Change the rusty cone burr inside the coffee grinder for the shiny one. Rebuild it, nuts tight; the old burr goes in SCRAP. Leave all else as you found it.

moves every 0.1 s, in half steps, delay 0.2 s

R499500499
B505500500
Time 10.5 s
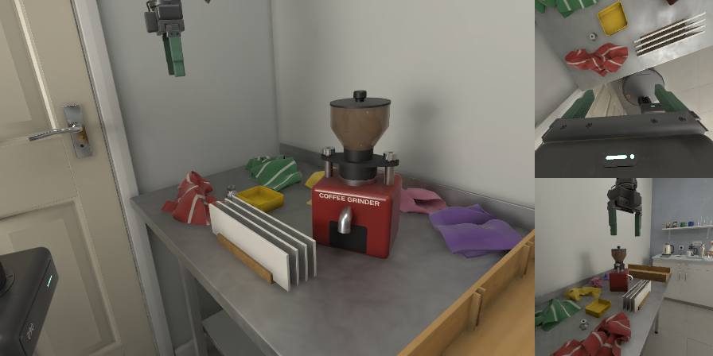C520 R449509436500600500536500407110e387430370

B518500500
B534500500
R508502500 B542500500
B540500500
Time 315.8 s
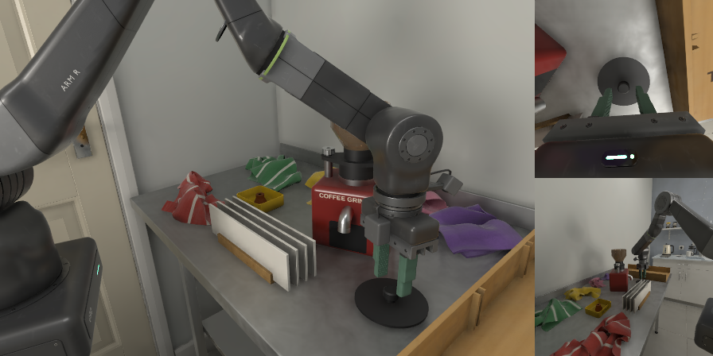C520 R543589355500600500536500407042e475467364

R499498501
hold
R498498504
hold
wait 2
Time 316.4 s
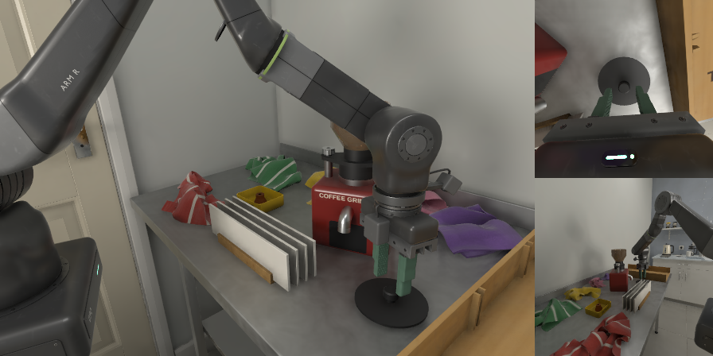C520 R542589355500600500536500407042e475467365

R497512500
R499526501
R499532501
R499528501
R497514500
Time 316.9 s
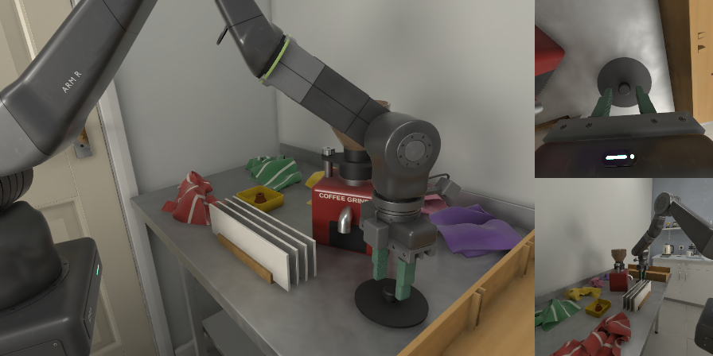C520 R542592355500600500536500407042e477469365

hold
hold
R499498501500500500476
hold
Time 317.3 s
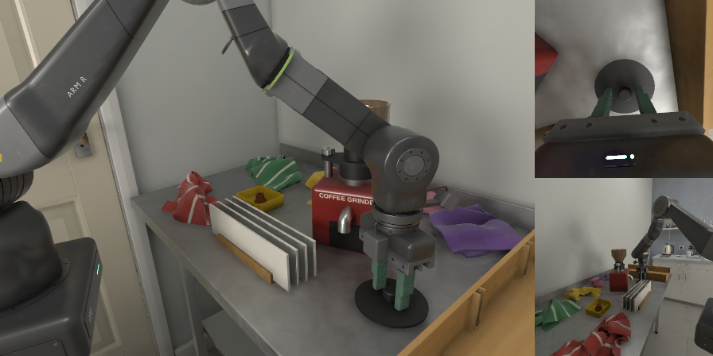C520 R542596355500600500536500407042e478471365

hold
hold
hold
hold
hold
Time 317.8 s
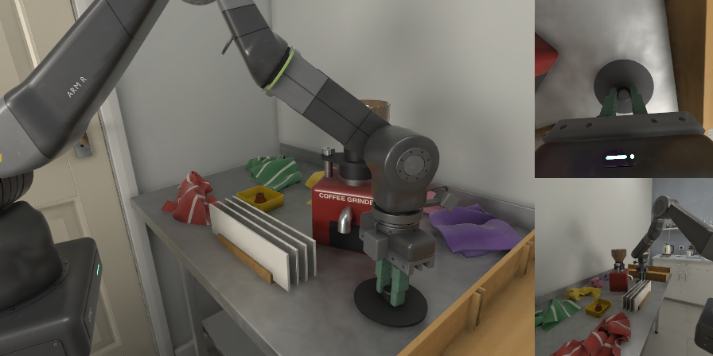C520 R542596355500600500536500407023e478471365

hold
R497474500
R497448500
R497422500
R497404500
R500394500
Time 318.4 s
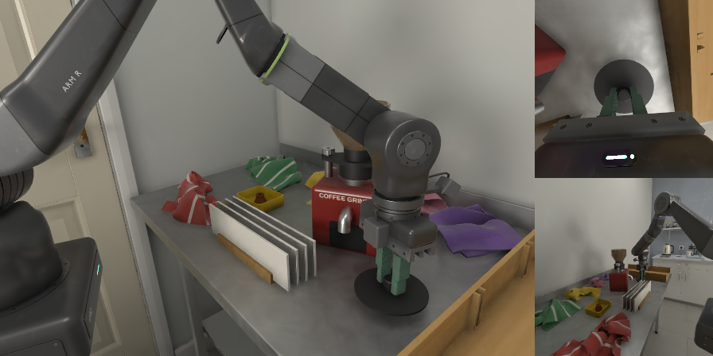C520 R542589355500600500536500407023e476468365

R500394500
R499396501
R497398500
R497396503
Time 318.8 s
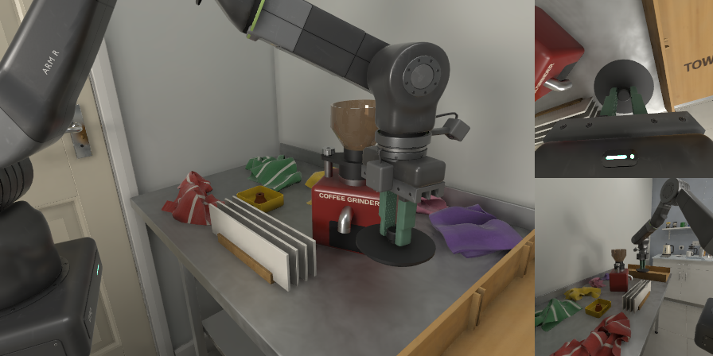C520 R542566355500600500536500407023e466457364

R497396506
R498398515
R499402528
R498410545
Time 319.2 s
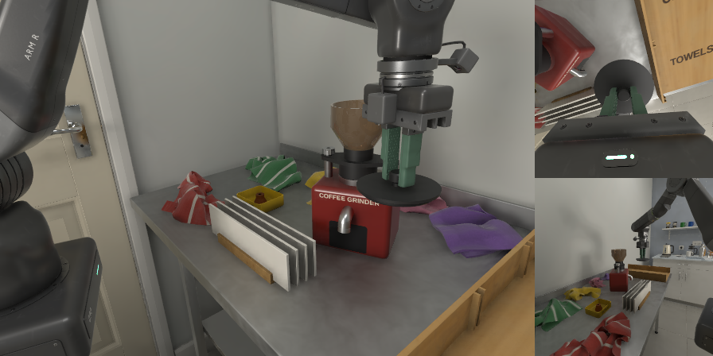C520 R542543356500600500536500407023e458450363

R496418558
R497432573
R497444585
R497460593
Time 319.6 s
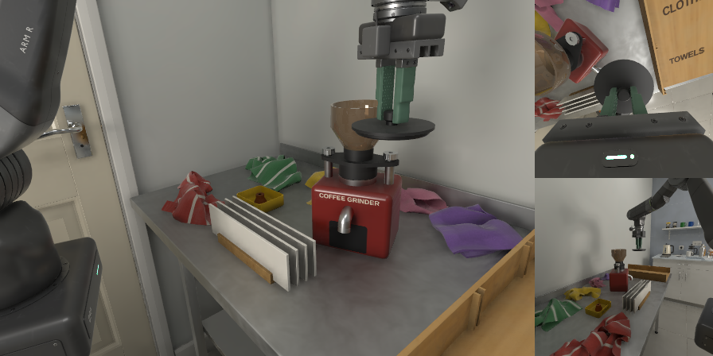C520 R542524367500600500536500407023e452446366

R496472599
R498478600
R496484599
R495494589
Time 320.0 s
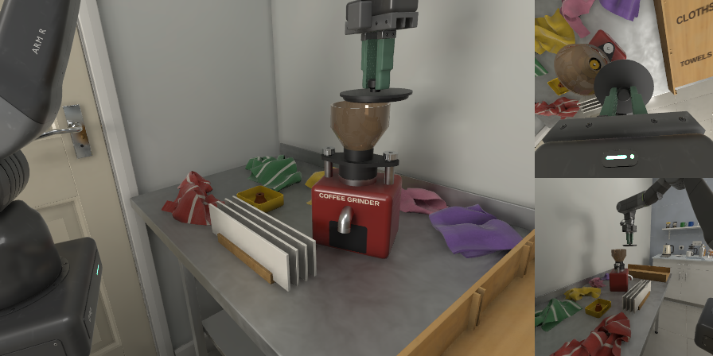C520 R542516388500600500536500407023e451446374

R497506573501500499500
R497522547
R498534521
R498524507
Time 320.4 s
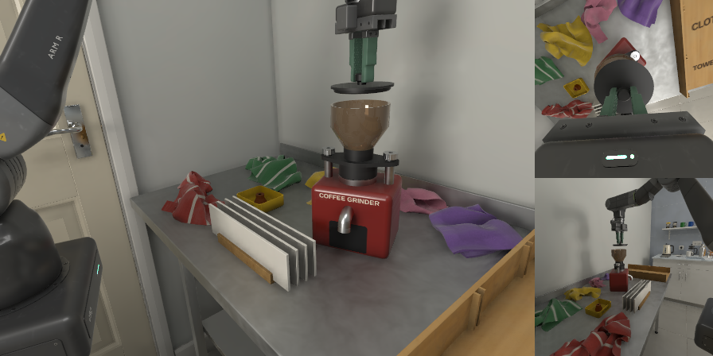C520 R542517406500600500536500407023e452449383

hold
hold
hold
hold
hold
